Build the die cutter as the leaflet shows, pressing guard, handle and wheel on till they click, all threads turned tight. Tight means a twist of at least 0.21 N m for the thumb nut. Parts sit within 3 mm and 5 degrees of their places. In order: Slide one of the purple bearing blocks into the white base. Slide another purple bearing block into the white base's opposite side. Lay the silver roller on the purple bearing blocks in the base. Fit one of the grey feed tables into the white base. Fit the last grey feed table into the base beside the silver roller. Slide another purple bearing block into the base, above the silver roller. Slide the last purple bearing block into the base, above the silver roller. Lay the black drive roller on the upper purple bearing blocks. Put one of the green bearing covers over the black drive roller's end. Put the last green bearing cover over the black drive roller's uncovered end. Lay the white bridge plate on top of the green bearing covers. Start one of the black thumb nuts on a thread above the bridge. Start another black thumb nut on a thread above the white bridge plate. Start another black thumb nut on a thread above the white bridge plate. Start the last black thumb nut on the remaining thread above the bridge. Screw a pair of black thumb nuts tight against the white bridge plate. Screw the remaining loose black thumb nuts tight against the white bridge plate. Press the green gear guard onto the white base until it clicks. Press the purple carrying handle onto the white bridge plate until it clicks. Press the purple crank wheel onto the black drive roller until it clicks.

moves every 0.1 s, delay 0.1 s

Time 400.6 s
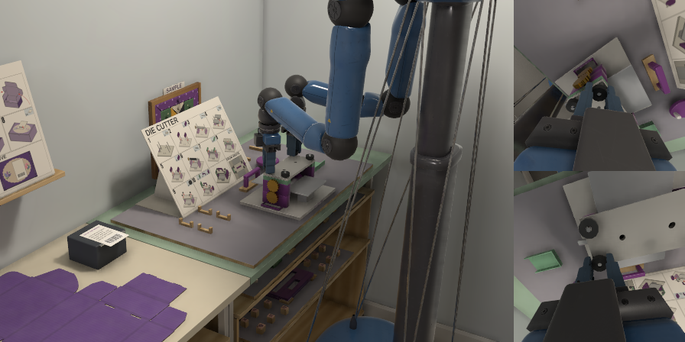C523 R536718792500600500442500418026e615670783 L514719756500600499475501597025e561670692

R500500500500540500500 L499500500501549500500
R500500500501546500500 L499500500500557500500
R500500500500546500500 L499500500500558500500
R500500499500546500500 L499500500500559500500
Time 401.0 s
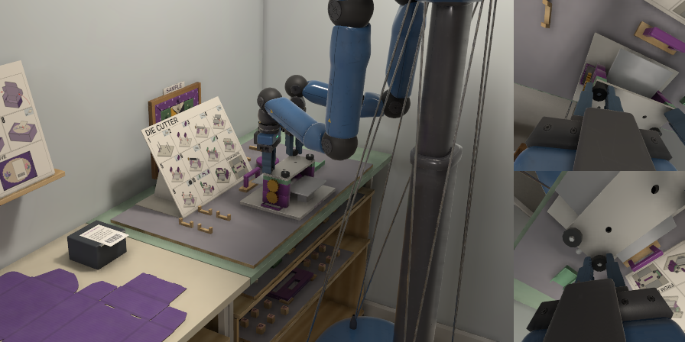C523 R536718792500600500408500462026e615669783 L514719756500600500543500590025e561670692

R500500499500546500500 L499500500500558500500
R500500499500547500500 L499500500500558500500
R500500500500547500500 L499500500501559500500
R500500499500546500500 L499500500501559500500
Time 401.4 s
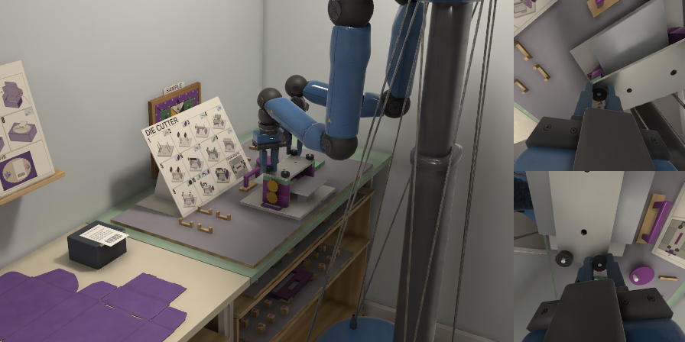C523 R536718792500600500405500532026e615670783 L514719756500600500597500524025e561670692

R500500499500546500500 L499500500500558500500
R500500499500546500500 L499500500500558500500
R500500499500547500500 L499500500500559500500
R500500499500547500500 L499500500500559500500
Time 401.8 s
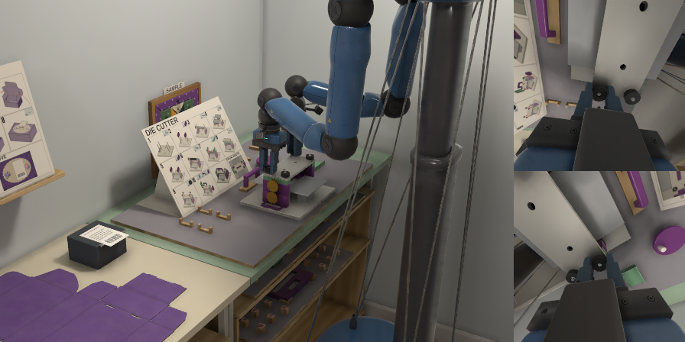C523 R536718792500600500448500586026e615669783 L514719756500600500580500439025e561670692

R500500499500547500500 L499500500500558500500
R500500499500546500500 L499500500500558500500
R500500499500546500500 L499500500500559500500
R500500499500547500500 L499500500500559500500
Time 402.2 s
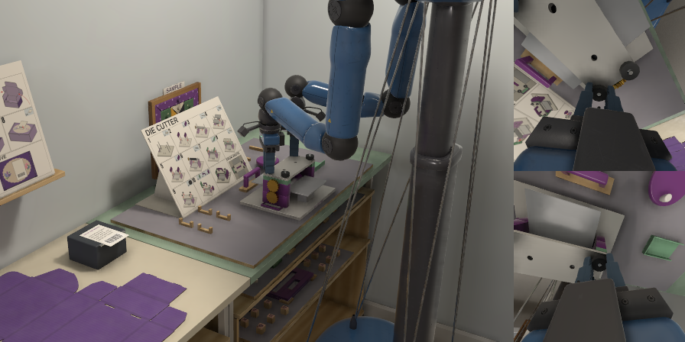C523 R536718792500600500517500599026e615669783 L514719756500600500503500400025e561670692

R500500499500545500500 L499500500500556500500
R500500499500533500500 L499500500500542500500
R500500499500520500510 L499499500500526500510
R500500499500510500508 L499499500500513500509
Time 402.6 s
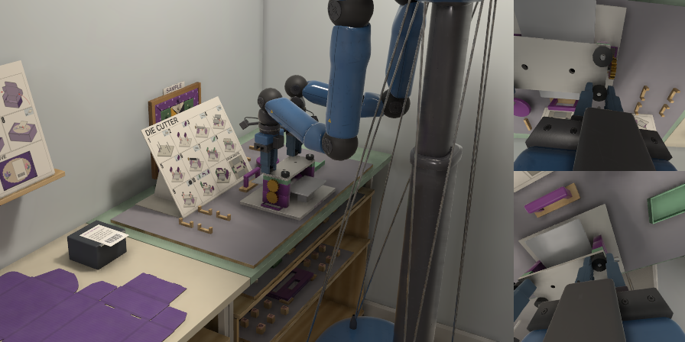C523 R536718792500600500568500573026e615669783 L514719756500600500437500422025e561670692

hold
hold
L499500500
hold
